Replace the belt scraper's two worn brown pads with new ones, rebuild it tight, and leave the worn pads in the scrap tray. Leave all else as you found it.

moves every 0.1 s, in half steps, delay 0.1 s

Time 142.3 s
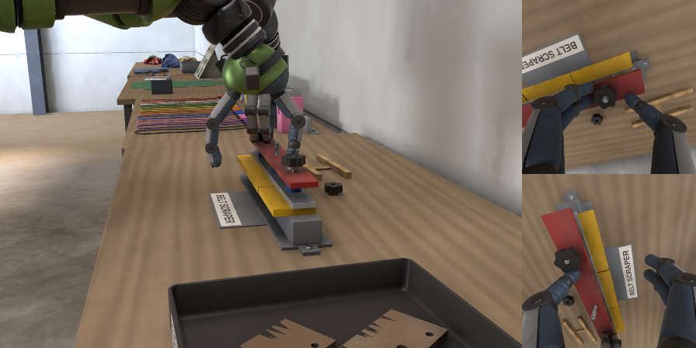C515 R503542442500600500400500495094t500447647i512558647m488558647e409481398 L505543494500600500524500597041t500530646i512472646m488471647e420479506

R497500440t500494498 Lt500494498i500504499m500505499
R473498448 Lt500488495i500510496m500509496
R456500468t500502500 Lt500482491i500516494m500514494
R449498496t500504501 Lt500479490i500516494m500514494
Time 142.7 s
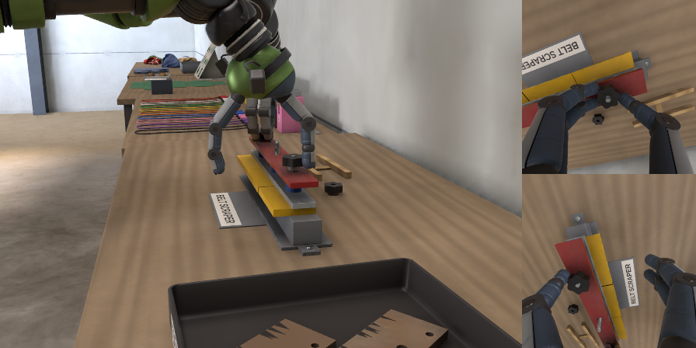C515 R503542433500600500400500496106t500435644i512558647m488558647e406480398 L505543493500600500524500597025t500522644i512479646m488480645e420479505

R453500524t500506502 L498498500500520500500m500512496
R465500544t500508502 L498496500500556500500t500477490i500519494m500516495
R485498561t500509502 L498496500500590500500
R509498571t500506501 L496498501498610500500m500513496
